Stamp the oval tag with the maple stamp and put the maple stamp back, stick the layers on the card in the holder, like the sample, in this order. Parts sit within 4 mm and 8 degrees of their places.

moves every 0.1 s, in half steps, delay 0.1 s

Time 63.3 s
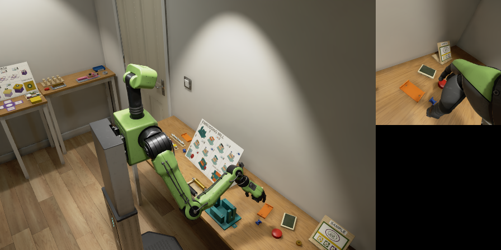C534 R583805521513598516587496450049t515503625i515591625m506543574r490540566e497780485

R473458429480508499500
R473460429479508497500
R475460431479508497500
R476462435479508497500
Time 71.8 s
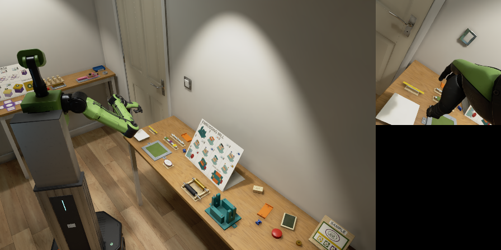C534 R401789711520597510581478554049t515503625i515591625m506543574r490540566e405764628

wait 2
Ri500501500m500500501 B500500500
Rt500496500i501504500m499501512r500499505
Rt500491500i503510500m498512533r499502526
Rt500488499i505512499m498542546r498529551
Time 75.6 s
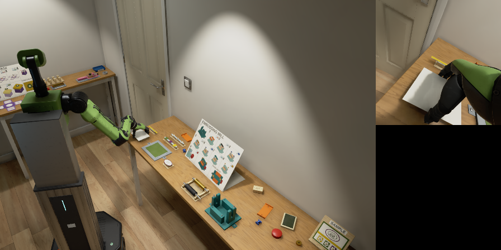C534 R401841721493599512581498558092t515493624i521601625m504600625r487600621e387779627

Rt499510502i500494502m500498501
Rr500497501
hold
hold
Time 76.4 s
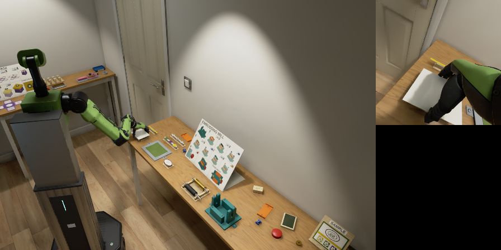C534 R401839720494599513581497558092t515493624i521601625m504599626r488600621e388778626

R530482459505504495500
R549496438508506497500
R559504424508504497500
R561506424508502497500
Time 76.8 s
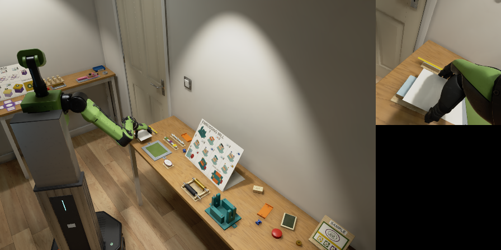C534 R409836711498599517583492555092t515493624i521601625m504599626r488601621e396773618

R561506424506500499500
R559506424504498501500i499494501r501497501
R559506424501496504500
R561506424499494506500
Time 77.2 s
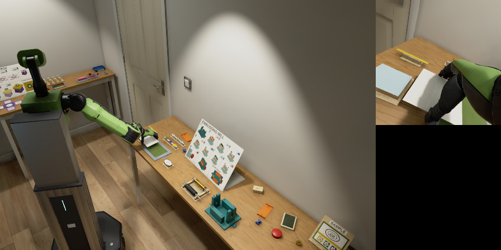C534 R422837695497598521582490556092t515493624i521601625m504599626r488600622e410759607

R559506428495494509500r500499500
R552508435494496511500
R537512452
R522516470497500505500
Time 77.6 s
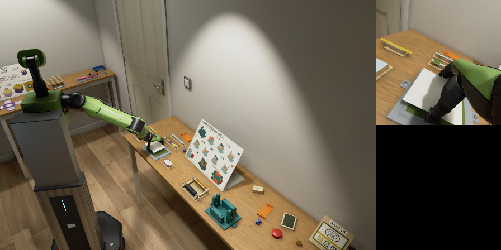C534 R434839680490598518581497559092t515493624i521601625m504599626r488601622e420742604

R508516487
R501512496
R500506500
hold
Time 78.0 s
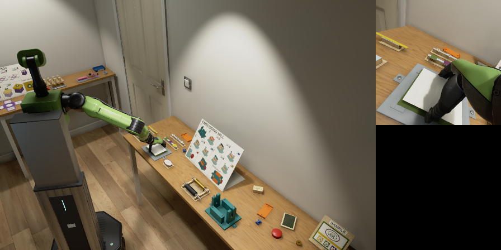C534 R436841678489598518581498559091t514493624i521601625m504599626r488601621e420742603

hold
Rt500505501i500497501m500499500
Rt500501500i500500501m500501500r500501500
Rt500498500i500501500m500502500r500502500
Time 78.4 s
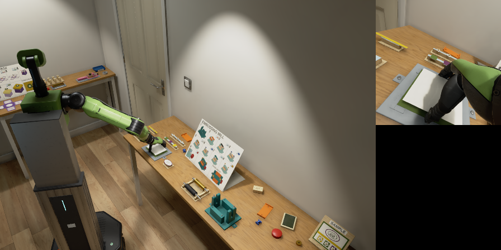C534 R436841678490598518581498559092t515493624i521601625m504599625r488600621e419743603

R498500500500498500500t500497500i500502500m500503500r500503500
Rt500497499i500503499m500504500r500504500
Rt500497499i500504499m500506500r500505500
R500498498m500505500r500503500
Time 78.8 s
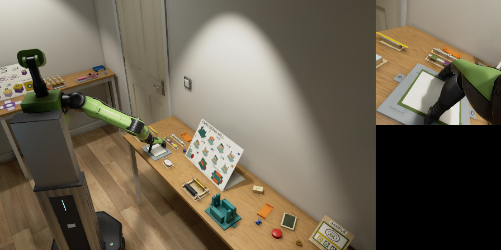C534 R435842678490598517580498559096t514489623i521604625m504603625r488605622e419743603

Rt501499500
hold
Rm500499500
hold
hold
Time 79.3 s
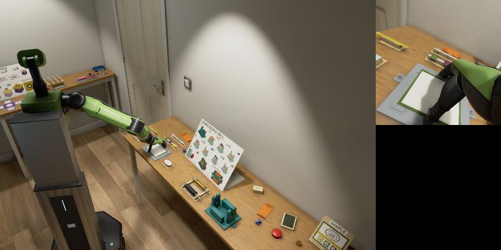C534 R435841678489598517580498559096t515487623i521606624m504606625r488607621e419742603

R500498500
R500494500
R500490500
R500486502500502500500
R500488502
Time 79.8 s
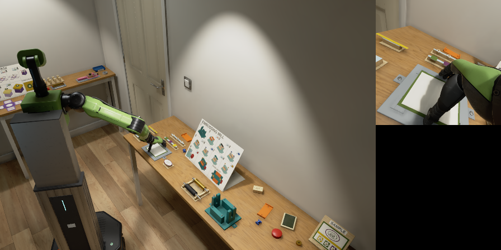C534 R436840678489598517580498559096t515487623i521606624m504606625r488607621e420741604

R498490500500500500500
hold
hold
R500500498500500500500
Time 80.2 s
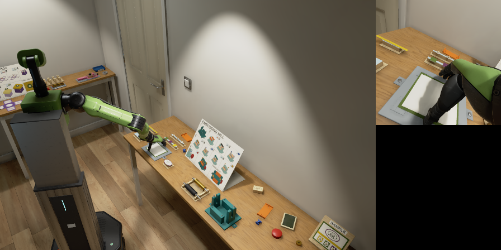C534 R435838678489598517581499559096t515487623i521606624m504606625r488607621e422738605

hold
R500498500
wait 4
Ri499499500m500493500r500498500
Ri498499500m500473495r499480501
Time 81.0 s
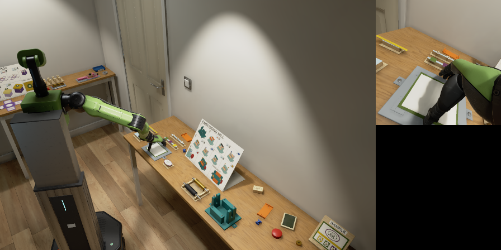C534 R436838678489598517581499559096t515487623i521606624m504606625r488607622e422737605

Ri496500500m501445472r500449487
Ri496500500m502449455r502438458
Ri497500500m501471461r503459447
Ri498500500r502487461
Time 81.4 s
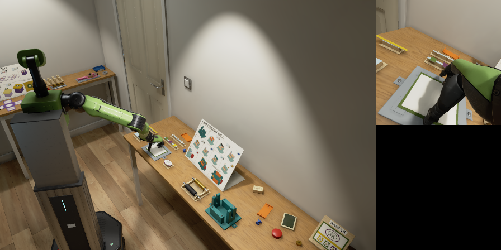C534 R436838678489598517581499559074t515487623i517606624m505547589r489544593e422737605

Rm501498493r500501486
Rm500499495r500500495
Rt500504501i500496501m500500496r500500498
R500500498t500512502i500489502
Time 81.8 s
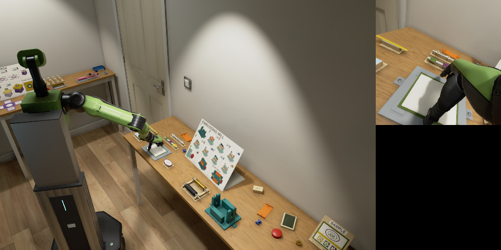C534 R436838678489598517581499559072t515487623i515606624m506543576r490540567e422737605

Rt500512501i500489501
Rt500512499i500487495
Rt500510493i500489490
Rt500511487i501487483
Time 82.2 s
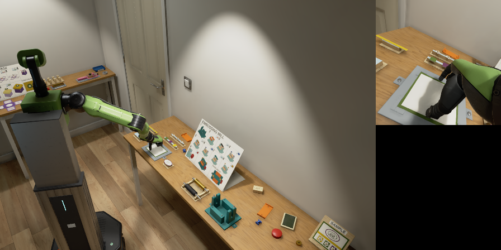C534 R436838678489598517581499559048t516503624i515588623m506544574r490540566e422737605

R500500498500498500500t500511484i500490487
Rt499505491i500496493
R500500500500500498500t499502497i499501500
R500500500500500498500t500504498i500498499m500500499r500500499
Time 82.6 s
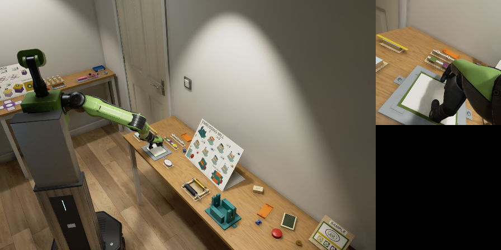C534 R436838678489598516580499560031t515515609i516577608m506544574r490540566e422737605

Rt501503497i500499499m501500500r500499500
Rt500501500i500499500r500500499
Rt501500499r500500501
Rm499500500
Rm499500500
hold
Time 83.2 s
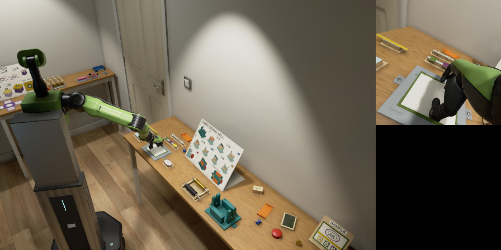C534 R436838678490598516580499560028t516517607i516577608m506544574r490540566e422738605

R500500500500498498500i500500499
hold
R500502498
R500504498
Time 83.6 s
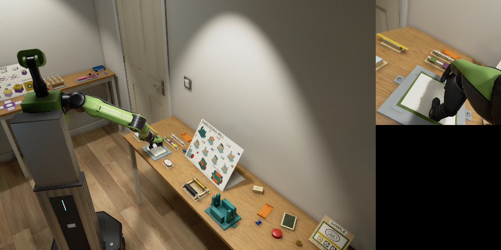C534 R436838678490598516580498560028t516517606i516577607m506544574r490540567e422738605

R500508500
R500514500
R500520500502500500500
R500524500
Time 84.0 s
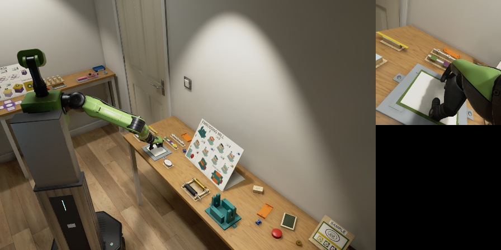C534 R436841678490598516580498560028t516517606i516577607m506544574r490540567e420741604

R500526500502502502500
R498522500
R498516500
hold
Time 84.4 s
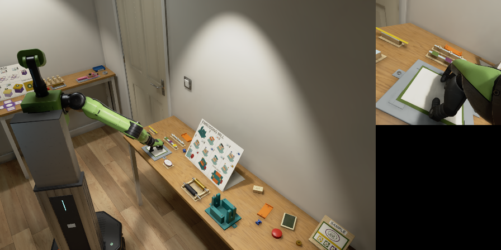C534 R436846677490598518580498560027t516518606i516577607m506544574r490540567e416748601

hold
R502504502500500500500t499499500
hold
R503502504t500503500i501496500
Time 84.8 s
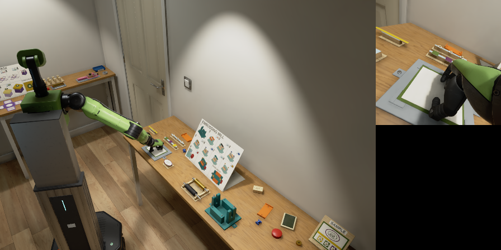C534 R435846677490598518580498560027t517518606i516577607m506544574r490540567e416748601

R501490504500500498500t501511500i502488500
R502478510t501510500i501491500
R499472531501500492500t500501500i500499500m500500499r500500499
R496474549502504486500t500500499i500500499m500500497r500500497
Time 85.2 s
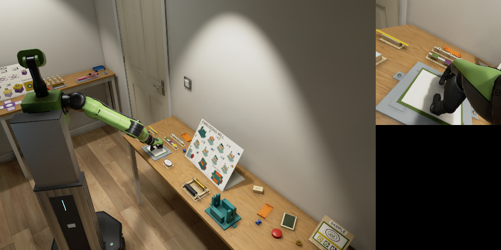C534 R436843679491598517580497560013t517527606i518567607m506544574r490540567e418746602

R492480566501506482500t500499500i500497500m500500501r500500499
R492486576499508482500t500502500m500500501r500500501
R491490584497508484500t500504501
R494490588494508487500t500502500r501500500
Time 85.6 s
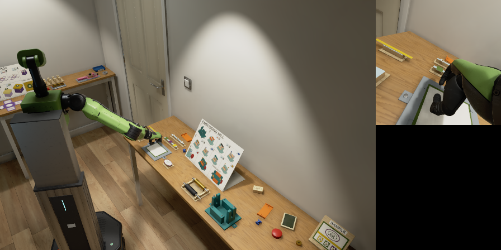C534 R435839693504598517582487556013t517526606i517566608m506543574r490540566e414754607

R494490592490508489500t500502500i500499500r501500500
R494488592489506492500t500500499i500498499r500500499
R496488592485504496500t500502499i501496499m500500497r499500498
R498490587484502499500t501500500i500499500m500500501r499500500
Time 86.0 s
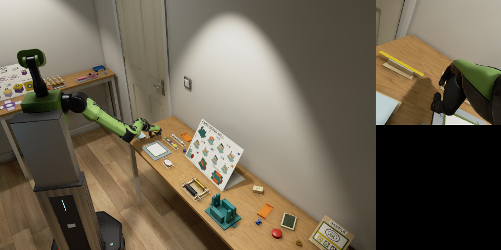C534 R433838712511599510583485553010t517529606i518564607m506544574r490540565e403768621

R498498575486500502500t500503499i500498499m500500499r500500499
R499508557490498504500t500500501i499502501m500500502r500500502
R501518532495498505500i500501501r500500501
R500524512499498504500
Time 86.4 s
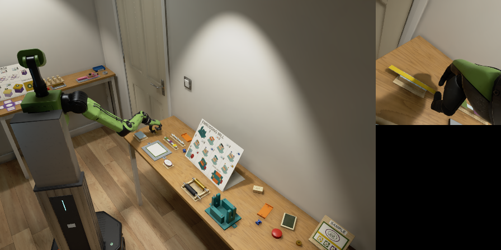C534 R433839726509600500584492554008t517531606i518564607m506543573r490540565e392771641

R500520502t500499500
R500516498
hold
R500502500500500500500
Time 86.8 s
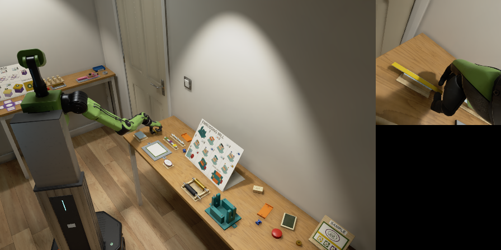C534 R433843727507600500583494555009t517530606i518565608m506543574r490540566e390771645

hold
hold
Rt500504500i500495500
Rt500505500
Ri500495500
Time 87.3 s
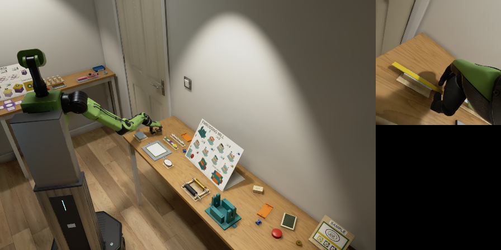C534 R433843727507600500583494555008t517530606i518563608m506543574r490540566e390771646

Ri501494500
Rt500501500i501494500
Rt500502500i501494499
Rt500503500i500495499
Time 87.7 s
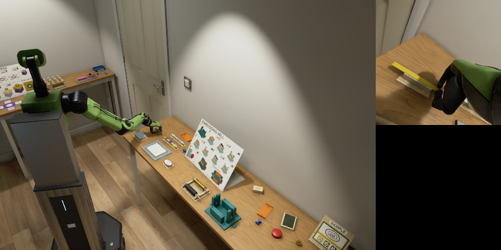C534 R433843727507600500583494555000t517535606i519556609m506543574r490540566e390771646

Rt500500499i500498498m500500499
Ri500497498m500500497r500500497
Ri501497498
Rt500503499m500500497r500500497
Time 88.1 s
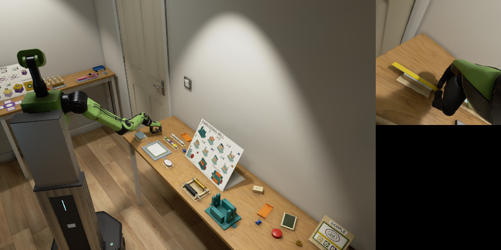C534 R433843727507600500583494555000t517534606i519555608m506543573r490540565e390771646

Rm500500497r500501498
hold
hold
R500492500
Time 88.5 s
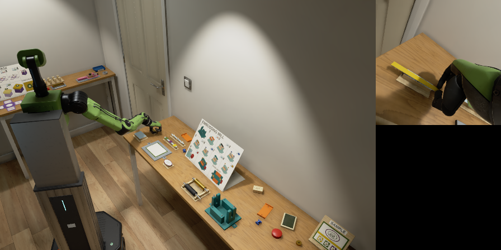C534 R433843727507600500583494555000t517534606i519555608m506543569r490541562e390771646

R500482498500502498500
R502474488501502496500
R504472471501502494500
R509484440503504493500
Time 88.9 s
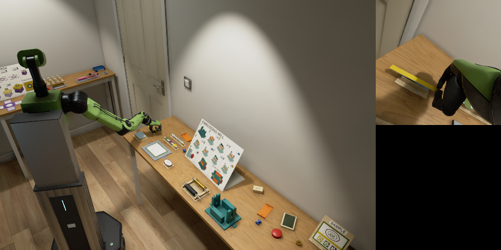C534 R433840726509600500584492554000t517534606i519555608m506543569r490541562e391771643

R513498413503506493500
R516508396503504493500
R516508396503500495500
R514510397
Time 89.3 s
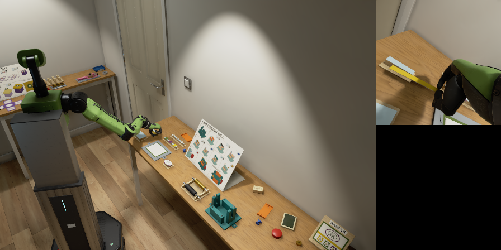C534 R436838709514599502585487551000t517534606i519555608m506543569r490541562e401769625

R514512397500498500500
R516512398498496500500
R516510398496496503500
R514512399497494507500
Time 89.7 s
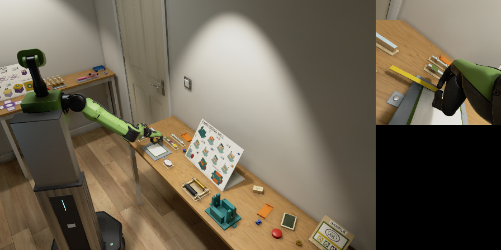C534 R440840688515599503584485553000t517534606i519555608m506543569r490541562e411758609

R513512405495494509500
R511516427495498507500
R505520455495500505500
R501520478
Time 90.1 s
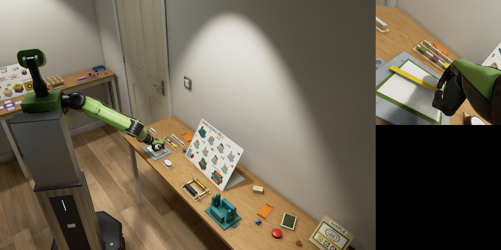C534 R443842669510599501582491556000t517534606i519555608m506543569r490541562e418745602

R499516492498500502500
hold
hold
R500500500
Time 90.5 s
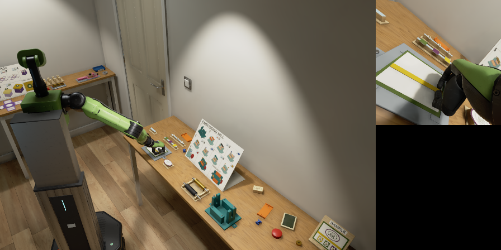C534 R443846666509600499583493556000t517534606i519555608m506543569r490541562e417747600

hold
hold
R500498500502502502500
R500498500505504503500
hold
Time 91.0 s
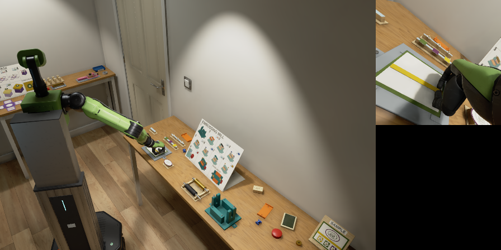C534 R443845666508600500583493555000t517534606i519555608m506543569r490541562e417746600

hold
Rt501502499i500498499r500500499
Rt500501500i500499500
Rt500499500i500501500r500500501
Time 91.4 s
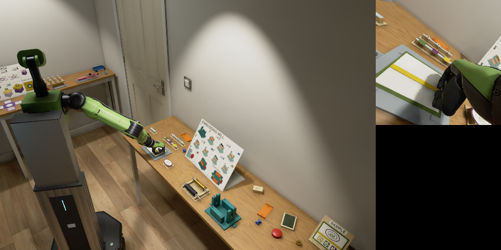C534 R443845666507600501584493554000t517534607i519555608m506543569r490541561e417746600

Rt500498500i500502500r500500501
Rt500496500i500504500
Rt500495500i499508499m500500502r500500502
Rt500498500m500500504r500499503
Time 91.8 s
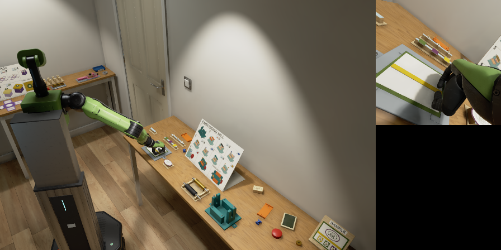C534 R443845666507600501584493554004t517531607i519558608m506543569r490541562e417746600

Rm500500504r500499503
Rm500500503
Rr500500501
Rr500500501
hold
Rm500500501
hold
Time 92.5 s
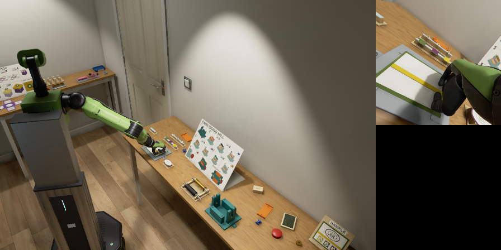C534 R443845666507600501584493554008t517530606i518564607m506543574r490540566e417746600

R500496500
R498490500
R496486503502498502500
R493488507503496504500
R478494516507494509500
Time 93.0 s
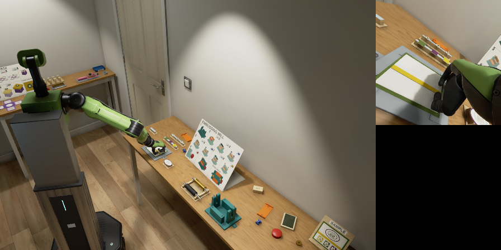C534 R443844666507600502583493555008t517530606i518564607m506543574r490540566e418744601

R466498526511492517500
R460498531513490518500
R462500530513492518500
R473504522510494515500
